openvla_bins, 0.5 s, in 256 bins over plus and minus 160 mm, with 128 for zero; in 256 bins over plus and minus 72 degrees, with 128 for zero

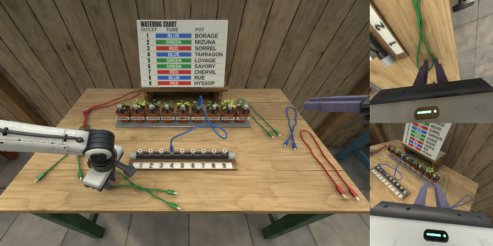R 380 -57 459, -45 -11 89, 84 -39 38, 24. L -274 216 561, -27 63 73, -21 70 -68, 22. Base. Head 0 45. Camera 574, 0 -70 -71

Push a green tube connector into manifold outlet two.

128 128 128 128 128 128 49 137 100 96 128 128 128 43 128 128 128 128 128
